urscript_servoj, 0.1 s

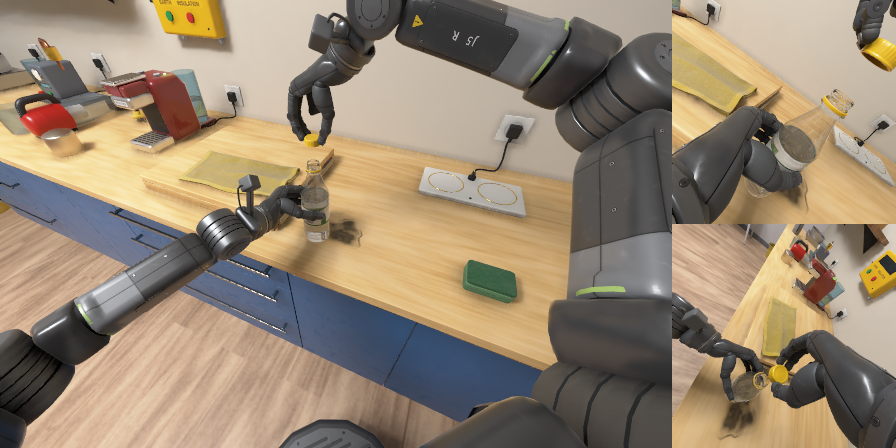R joints 123 44 -99 90 -75 66 -167, 531 -166 268, 0 1 -100, 82 57 0, 25, tips 15 27 124, 23 68 125, 6 67 125, -10 43 56, -22 42 51. L joints 66 17 -74 90 -140 26 -77, 532 -165 98, -8 -93 -37, -100 9 0, 54, tips 14 -7 125, 21 -75 125, 4 -77 125, -13 -76 122, -28 -73 109. Torso joints 296. Head -22 42. Camera 89 -33 480, 66 -28 -70, -37 -93 1
servoj([2.1514, 0.7722, -1.7323, 1.5710, -1.3150, 1.1549, -2.9187]) # right
rq_move(188) # right
set_thumb([0.015, 0.027, 0.124]) # right
set_index([0.023, 0.068, 0.125]) # right
set_middle([0.006, 0.067, 0.125]) # right
set_ring([-0.010, 0.043, 0.056]) # right
set_little([-0.022, 0.042, 0.051]) # right
servoj([1.1555, 0.3030, -1.2968, 1.5644, -2.4522, 0.4565, -1.3409]) # left
rq_move(112) # left
set_thumb([0.014, -0.007, 0.125]) # left
set_index([0.021, -0.075, 0.125]) # left
set_middle([0.004, -0.077, 0.125]) # left
set_ring([-0.013, -0.076, 0.122]) # left
set_little([-0.028, -0.073, 0.109]) # left
set_torso([0.296])
set_head([-0.3827, 0.7333])

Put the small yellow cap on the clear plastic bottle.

servoj([2.1269, 0.7908, -1.7430, 1.6116, -1.3435, 1.1234, -2.8988]) # right
rq_move(227) # right
set_thumb([0.015, 0.038, 0.121]) # right
set_index([0.023, 0.063, 0.124]) # right
set_middle([0.006, 0.062, 0.123]) # right
set_ring([-0.010, 0.043, 0.057]) # right
set_little([-0.021, 0.042, 0.051]) # right
servoj([1.1563, 0.3032, -1.2973, 1.5636, -2.4507, 0.4559, -1.3413]) # left
rq_move(151) # left
set_thumb([0.014, -0.039, 0.120]) # left
set_index([0.020, -0.059, 0.122]) # left
set_middle([0.004, -0.068, 0.123]) # left
set_ring([-0.013, -0.070, 0.121]) # left
set_little([-0.027, -0.073, 0.109]) # left
